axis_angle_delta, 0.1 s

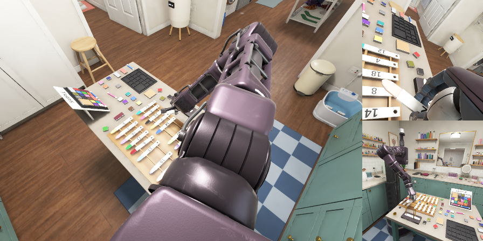R 310 -477 94, 5 2 -100, 60 -80 2, 14, tips 12 26 105, 20 52 105, 6 53 105, -8 34 49, -18 34 44. Base. Head -64 56. Camera 82 -67 706, 24 -50 -83, -90 -44 0

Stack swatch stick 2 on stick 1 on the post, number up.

position: 0.2 -2.0 1.1; rotation: -0.05 -0.02 -1.00 9.5; gripper: 0.0; thumb: 0.1 1.1 -0.3; index: -0.1 -0.5 -0.1; middle: 0.0 -0.5 -0.2; ring: 0.0 0.1 -0.1; little: 0.0 0.0 0.0
base: 0.0 0.0 0.0
head: 0.1 0.0
